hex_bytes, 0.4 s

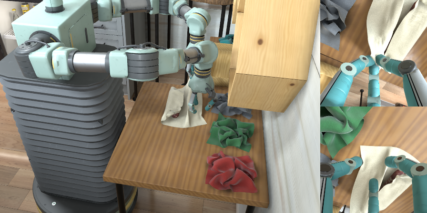R 154 759 970, 0 100 0, -98 0 20, 44, tips 0 -30 146, 26 15 146, -26 15 147. L 147 729 1146, -2 99 -15, -66 -13 -74, 0, tips 0 12 148, 5 -2 148, -5 -2 149. Base. Camera 846, 0 62 79, 100 0 0

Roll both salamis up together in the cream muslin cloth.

8127E87F680080080099C8007BF80083B81D8017C781C8017818527A97D9816801C4F800800800800800800800800800800800800
